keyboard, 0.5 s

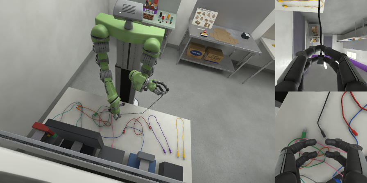R -54 1028 469, 3 100 1, 51 0 -86, 20, tips 19 -18 130, 18 18 130, -18 18 130, -18 -18 130. L 309 739 550, 92 34 -17, 18 0 98, 0, tips 19 4 146, 18 -5 146, -18 -15 145, -18 14 146. Base. Camera 1124, 11 81 58, 99 -14 0

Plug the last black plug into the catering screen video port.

R> d31 f53 w26 k2 q22 j3 x1 thumb 0 1 1 index 0 2 2 middle 0 1 2 ring 0 -1 2
